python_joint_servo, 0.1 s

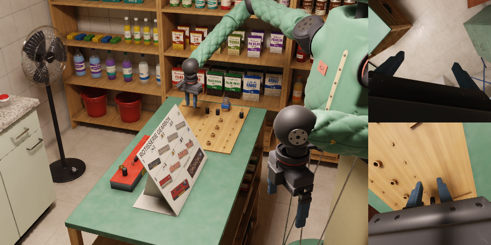R joints 53 94 -82 118 -102 63 -11, 490 -620 125, 0 0 -100, 62 -79 0, 32. L joints 116 76 -105 102 98 -98 25, 693 580 487, 0 0 -100, 0 100 0, 110. Torso joints 888. Base. Camera 1138 1199 1135, -27 -82 -50, -94 33 -3
right.servo_j([0.923, 1.648, -1.425, 2.057, -1.783, 1.103, -0.200])
right.gripper.move(0.032)
left.servo_j([2.017, 1.326, -1.832, 1.774, 1.708, -1.714, 0.444])
left.gripper.move(0.110)
torso.move(0.888)
base.move(0.000, 0.000, 0.000)

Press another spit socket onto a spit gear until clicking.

right.servo_j([0.942, 1.741, -1.502, 2.085, -1.774, 1.037, -0.287])
left.servo_j([2.017, 1.325, -1.833, 1.773, 1.708, -1.714, 0.444])
